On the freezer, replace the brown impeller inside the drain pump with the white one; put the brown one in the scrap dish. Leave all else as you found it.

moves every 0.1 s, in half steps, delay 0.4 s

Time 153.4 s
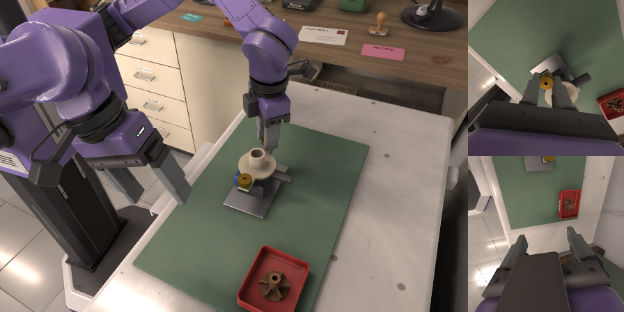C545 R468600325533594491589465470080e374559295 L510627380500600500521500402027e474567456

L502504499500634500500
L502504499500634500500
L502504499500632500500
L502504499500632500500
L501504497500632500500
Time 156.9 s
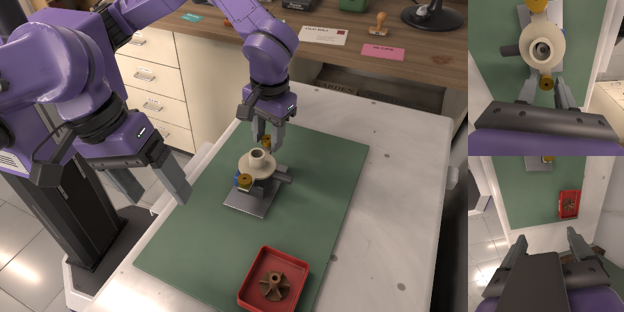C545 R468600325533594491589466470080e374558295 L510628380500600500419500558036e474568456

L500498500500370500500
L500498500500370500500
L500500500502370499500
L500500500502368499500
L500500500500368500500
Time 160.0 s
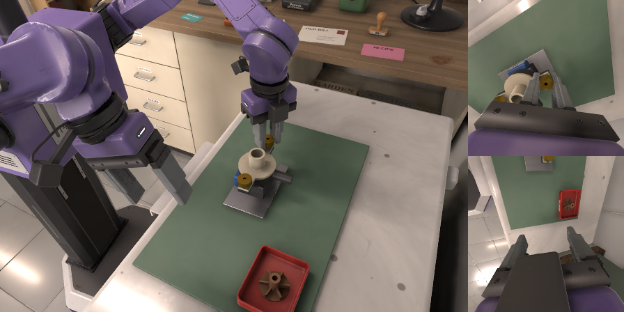C545 R468600325533594491589466470080e374559295 L510627380500600500593500536026e473566455

L500500500500632500500
L500500500498632501500
L500500500498630501500
L500500500500630500500
L500500500500630500500
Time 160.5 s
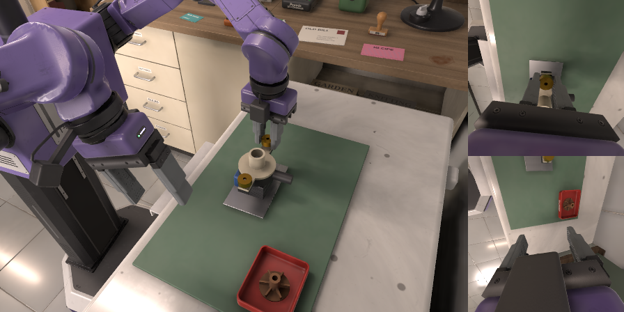C545 R468600325533594491589466470080e374559295 L510628380500600500580500440026e473567455

L500500500500632500500
L500500500500632500500
L500500500500632500500
L500500500500630500500
L500500500500630500500
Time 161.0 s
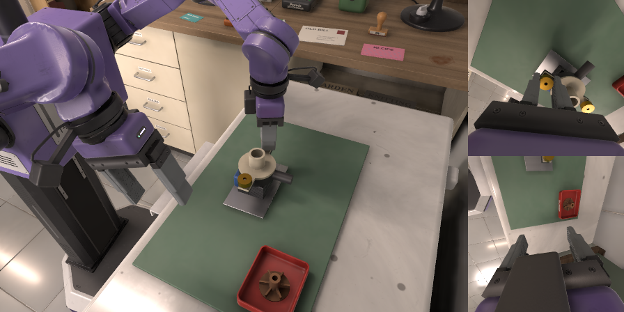C545 R468600325533594491589466470080e374559295 L510628380500600500490500401026e474568456

L500500500500632500500
L500500500500632500500
L500500500498632501500
L500500500500630500500
L500500500500630500500
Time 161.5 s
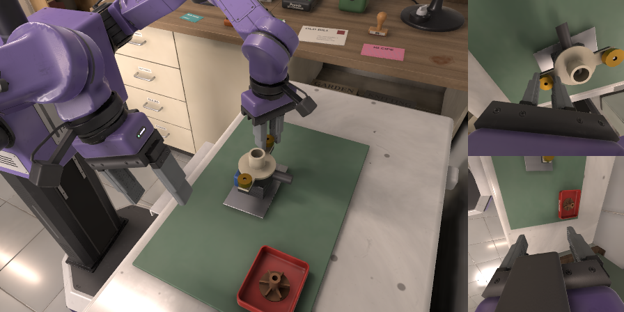C545 R468600325533594491589466470080e374559295 L510628380500600500410500457026e474568456

L500500500500632500500
L500500500500632500500
L500500500500632500500
L500500500500630500500
L500500500500630500500
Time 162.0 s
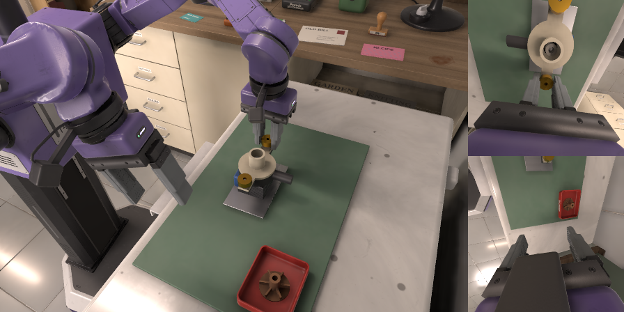C545 R468600325533594491589466470080e374559295 L510628380500600500417500555026e474569456

L500500500500624500500
L500500500500586500500
L500500500500542500500
hold
hold
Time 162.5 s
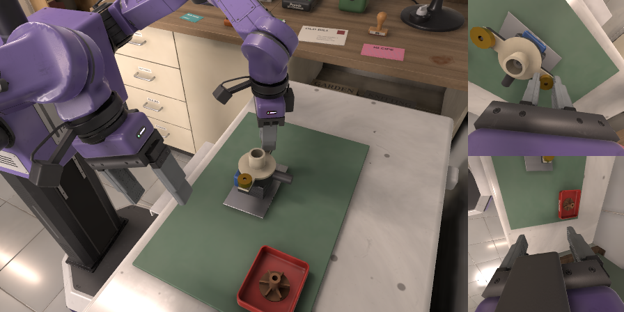C545 R468600325533594491589466470080e374559295 L510628380500600500505500600026e475569456

hold
L500500500500500500510
hold
hold
hold
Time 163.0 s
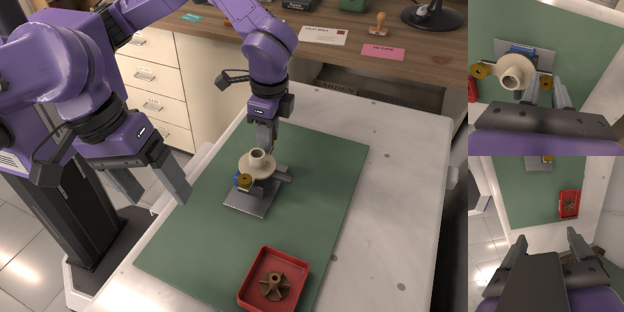C545 R468600325533594491589466470080e374559295 L510628380500600500541500591026e475569456

L500500500500476500500
L500500500500432500500
L500500500500394500500e496494498
L500500500500374500500
L500498500500370500500
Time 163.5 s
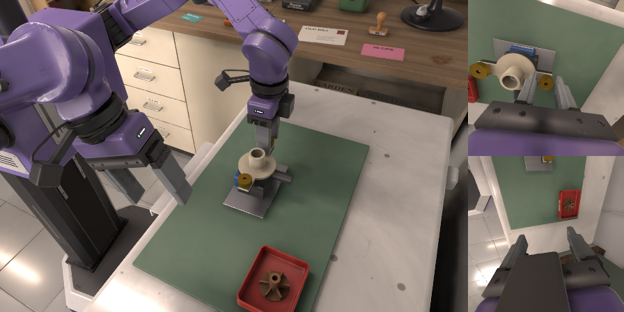C545 R468600325533594491589466470080e374559295 L510628380500600500541500591036e475569456

L500500500500368500500
L500500500500370500500
L500500500500370500500
L500500500500370500500
L498500501500368500500
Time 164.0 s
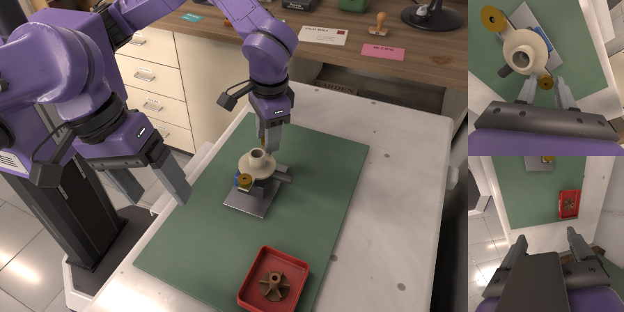C545 R468600325533594491589466470080e374559295 L510628380500600500459500591036e474568456

L498500501500368500500
L501500502500368500500
L501500502500370500500
L500500500500370500500
L500500500500370500500
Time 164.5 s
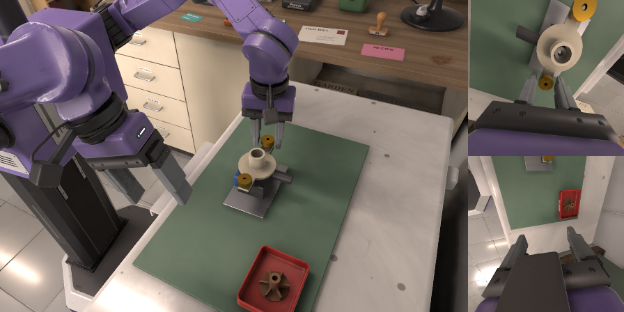C545 R468600325533594491589466470080e374559295 L510628380500600500401500512036e474568456

L500500500500368500500e496492498
L500500500502368499500
L500498500502368499500
L500498500500370500500
L500500500500370500500
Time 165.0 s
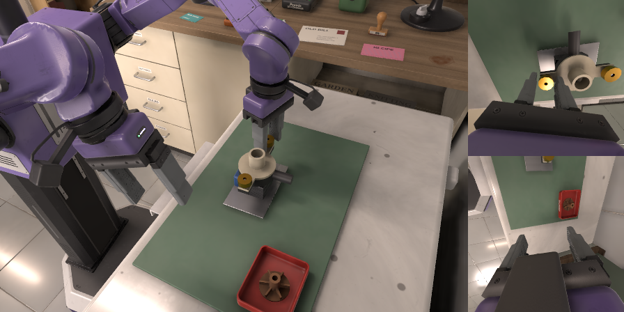C545 R468600325533594491589466470080e374559295 L510628380500600500439500421036e474568456

L500500500500370500500
L500500500500368500500
L500498500500368500500
L498500501500370500500
L500500500500370500500
